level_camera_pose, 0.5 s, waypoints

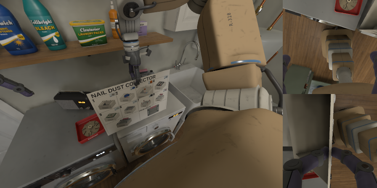R -29 277 364, 6 99 -11, 45 -12 -89, 0, tips 0 -6 145, 0 7 146. L -340 160 119, 0 100 0, 71 0 71, 126, tips 0 75 146, 0 -74 147. Base. Head -45 44. Camera 646, 0 70 72, 100 0 0
R493569341506599489545488411000t500500500i500500500 L415540280500600500571500571126t500500500i500500500 B500500500 E500500

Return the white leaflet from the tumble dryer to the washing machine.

R492569341506599489545488411000t500522486i500466476 B472427499
